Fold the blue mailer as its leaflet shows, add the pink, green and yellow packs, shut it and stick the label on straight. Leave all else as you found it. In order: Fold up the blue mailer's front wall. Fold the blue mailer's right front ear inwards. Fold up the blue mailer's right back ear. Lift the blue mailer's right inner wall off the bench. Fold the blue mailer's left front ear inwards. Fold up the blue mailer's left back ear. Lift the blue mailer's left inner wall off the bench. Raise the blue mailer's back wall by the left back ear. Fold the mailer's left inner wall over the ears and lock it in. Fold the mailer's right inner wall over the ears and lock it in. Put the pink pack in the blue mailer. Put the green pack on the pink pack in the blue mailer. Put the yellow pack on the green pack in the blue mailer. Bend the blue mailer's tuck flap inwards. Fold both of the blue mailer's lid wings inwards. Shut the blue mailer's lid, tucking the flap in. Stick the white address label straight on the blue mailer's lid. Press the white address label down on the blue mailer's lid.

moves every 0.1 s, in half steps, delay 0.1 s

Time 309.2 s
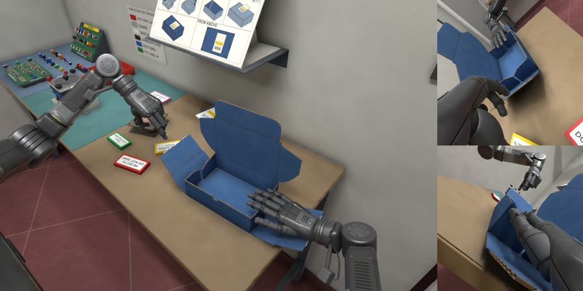C540 R527661355458583536433445550030t555604574i527643597m504654602r483644598l460623585e536616261 L440625422513599506418507557083t513508624i520396624m505423622r490460566l478461559e366612390

Rl500490509 Lm501487499
hold
L496510502t499498501i500502501m500501500
R493522495492498499500l500490510 L491528509m500502500
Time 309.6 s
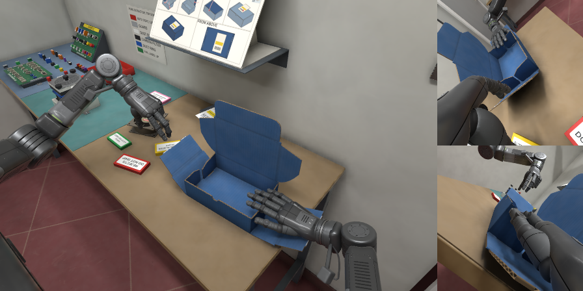C540 R527661355458583536433445550030t555604574i527643597m504654602r483644598l460623585e536616261 L440625422513599506418507557096t516512623i524394624m506395625r490460566l478461559e366612390

Ri501498503l500490510 L491546509500502500500t499496501i500504501m500505500
R493522493 L498554504t500488503i500506502m500507501r500500499
R491522493490498499500i501498503l500490509 L515554488498502498500t500496501i500501500m500502500r500499500
R491522491l500491509 L533548474493500491500t500497500i500500499m500503500
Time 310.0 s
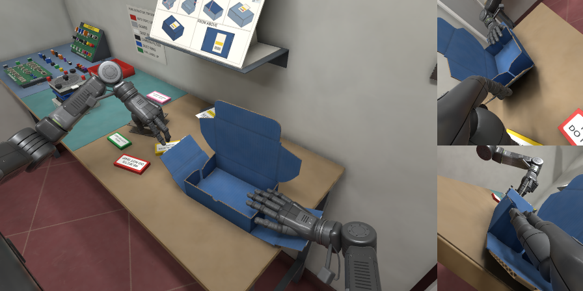C540 R527661355458583536433444549030t555604574i527644596m504654602r483644598l460622585e536616262 L439632423513599506419507558093t515508624i524401626m506399625r490460566l478461559e365614388

L548528462488500483500t500500499i500499499m500504500
Ri502496504l501491509 L554502460485500478500t500499499i500498499m500504500
Rl502491509 L557482457483500474500t500497499i500502498m500504499
Ri502497503 L557482455481500472500t500496501i500499499m500501500
